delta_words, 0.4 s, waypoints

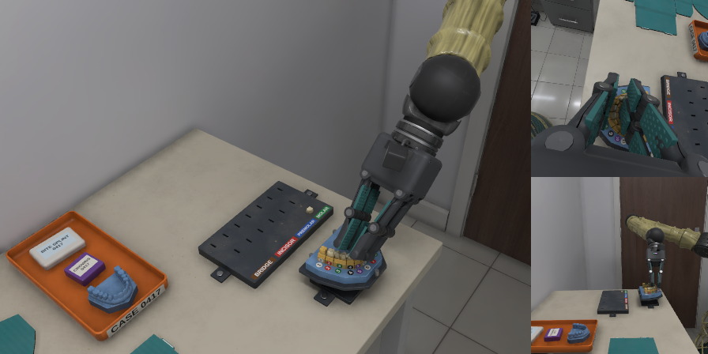R 93 539 511, -50 74 -45, -66 0 75, 15. Base. Camera 635, -4 63 77, 100 6 0

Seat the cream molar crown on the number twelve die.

R left 3 up 15 away 7 tipaway 0 B500500500
